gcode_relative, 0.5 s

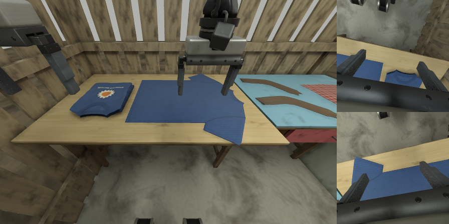R 393 -93 1071, 0 0 -100, 0 100 0, 110. L 319 247 1121, 0 0 -100, 0 100 0, 110. Base. Head 0 41. Camera 124 0 1228, 75 0 -66, 0 -100 0

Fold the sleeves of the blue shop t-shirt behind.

T2 G91 G1 X6.5 Y20.2 Z3.8 A-2.4 B-1.3 C6.7 S110.0
